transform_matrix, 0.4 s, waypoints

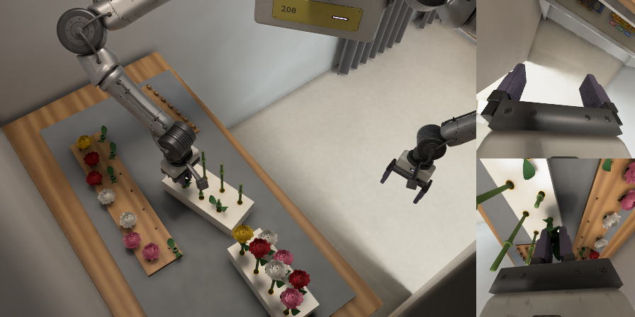R 390 -272 1006, 0 0 -100, 88 -47 0, 15. L 253 337 956, 31 -14 -94, -42 -91 0, 94. Base. Camera 1001 1 2131, -53 -10 -84, -22 98 2
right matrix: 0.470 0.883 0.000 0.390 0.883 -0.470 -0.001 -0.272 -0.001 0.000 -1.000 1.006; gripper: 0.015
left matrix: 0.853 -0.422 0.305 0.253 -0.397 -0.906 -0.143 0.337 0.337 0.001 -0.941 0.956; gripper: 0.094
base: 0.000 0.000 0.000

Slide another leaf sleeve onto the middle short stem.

right matrix: 0.413 0.911 0.000 0.390 0.911 -0.413 -0.002 -0.225 -0.002 0.001 -1.000 1.009; gripper: 0.010
left matrix: 0.853 -0.422 0.305 0.253 -0.397 -0.906 -0.143 0.338 0.337 0.001 -0.941 0.956
